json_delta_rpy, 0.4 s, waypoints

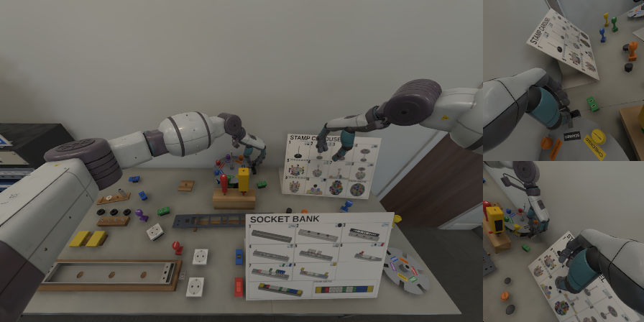R 659 -324 1084, -1 1 -100, 90 43 0, 35, tips 21 30 153, 34 86 155, 9 86 154. L 796 -64 912, 0 0 -100, -31 95 0, 16, tips 22 -39 153, 34 -73 154, 9 -76 155. Base. Head 0 42. Camera 196 0 1457, 74 0 -67, 0 -100 0

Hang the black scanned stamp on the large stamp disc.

{"right": {"position": {"x": -0.4, "y": -0.4, "z": -0.4}, "thumb": {"thumb_x": 0.1, "thumb_y": -0.3, "thumb_z": 0.0}, "index": {"index_x": 0.0, "index_y": 0.5, "index_z": -0.1}, "middle": {"middle_x": 0.0, "middle_y": 0.0, "middle_z": -0.3}}, "left": {"position": {"x": -1.1, "y": -0.5, "z": -8.7}, "rotation": {"roll": -0.1, "pitch": -0.2, "yaw": -0.8}, "grip": 0.01, "thumb": {"thumb_x": -0.7, "thumb_y": -8.2, "thumb_z": -2.1}, "index": {"index_x": -0.9, "index_y": 1.9, "index_z": -0.6}, "middle": {"middle_x": 0.0, "middle_y": 7.0, "middle_z": -3.0}}}
